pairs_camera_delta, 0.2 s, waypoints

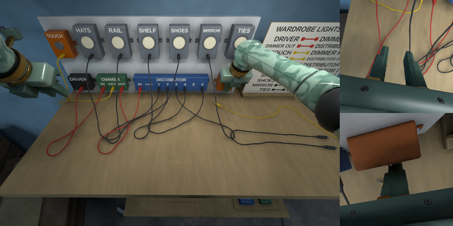R 252 -107 681, -1 42 91, 100 2 0, 0. L -319 -59 435, -1 24 97, 100 1 1, 27. Base. Head 0 45. Camera 469, 0 -71 -71

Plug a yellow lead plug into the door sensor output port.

R: position x=-1 y=-4 z=+4 rotation rx=+0.1 ry=+0.0 rz=+0.0 grip=+1 | L: position x=+0 y=+0 z=+0
